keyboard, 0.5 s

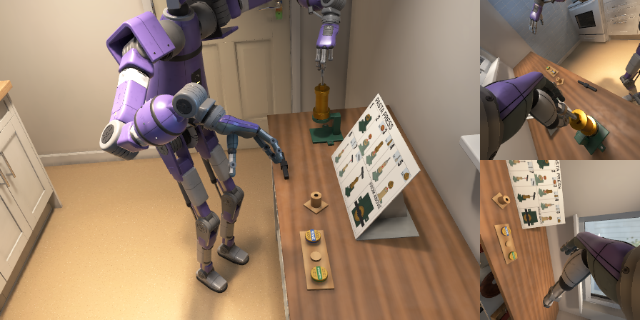R -24 643 806, 25 72 -65, 94 0 35, 96, tips 15 -12 123, 21 106 124, 4 106 125, -13 107 122. L 241 691 1433, 0 100 1, 31 -1 95, 31, tips 15 -24 124, 24 -70 126, 7 -69 125, -9 -40 65. Base. Camera 1014, -6 61 79, 100 9 0

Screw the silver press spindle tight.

L> a1 q51 ring 0 0 1
